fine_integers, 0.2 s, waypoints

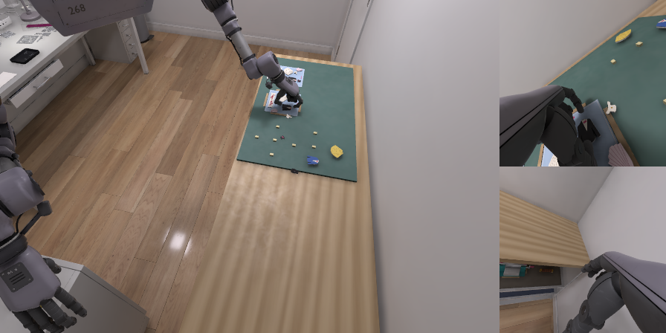R 486 -386 1039, 0 0 -100, 100 0 0, 96, tips 15 -12 123, 26 105 124, 5 106 125, -16 106 122, -40 102 103. L 213 580 845, -1 0 -100, -72 -69 0, 31, tips 16 -15 109, 24 -78 110, 5 -43 74, -11 -40 66, -27 -37 60. Base. Camera 828 -204 1654, -45 42 -79, 65 76 3
48618,-38571,103941,-22208,-22209,8,9600,1501,-1206,12306,2592,10543,12444,500,10633,12532,-1610,10618,12174,-3972,10202,10318,21297,58030,84482,28895,-12309,-101,3125,1562,-1456,10918,2376,-7830,11047,500,-4333,7367,-1131,-4015,6592,-2700,-3740,5956,0,0,0

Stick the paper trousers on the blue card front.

48641,-38595,103956,-22215,-22211,12,9600,1499,-1201,12307,2592,10539,12445,500,10631,12533,-1610,10615,12175,-3972,10200,10320,27286,53062,86584,29174,-12714,-1465,3182,1477,-1406,10929,2333,-7850,11050,500,-4296,7289,-1137,-4015,6602,-2725,-3727,5895,-3,-3,0
